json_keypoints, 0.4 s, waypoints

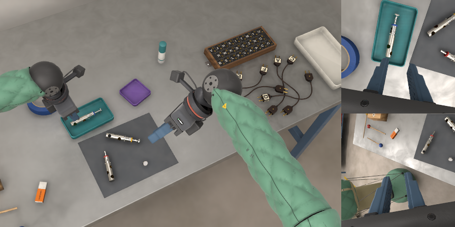R 852 -154 296, -33 59 -74, 80 -23 -55, 23. L 952 115 120, 15 -15 -98, -70 -71 0, 32. Camera 381 -214 1227, 50 4 -86, 21 -97 8
{"right": {"points": [892.2, -224.8, 384.4, 835.0, -149.1, 307.8, 869.5, -158.9, 284.3]}, "left": {"points": [933.8, 133.0, 237.6, 934.1, 96.4, 120.4, 970.5, 133.4, 120.4]}}

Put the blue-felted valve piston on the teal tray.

{"done": true}
